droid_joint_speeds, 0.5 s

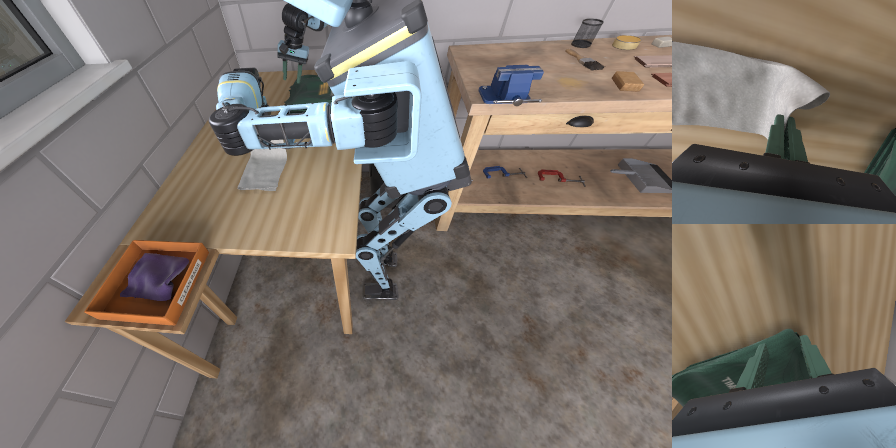R joints 141 76 -108 134 -94 82 -33, 408 -327 991, 25 1 -97, 97 1 25, 44. L joints 111 4 -91 86 -97 81 82, 481 -74 899, 6 -11 -99, 0 -99 11, 3. Torso joints 415. Base. Camera 49 820 1481, 14 -62 -77, -99 -12 -8

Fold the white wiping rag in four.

[0.00, 0.00, 0.00, 0.00, 0.00, 0.00, 0.00, 0.59, -0.01, 0.35, 0.10, 0.32, 0.03, -0.07, -0.03, 1.00, 0.000, 0.000, 0.000, 0.000]
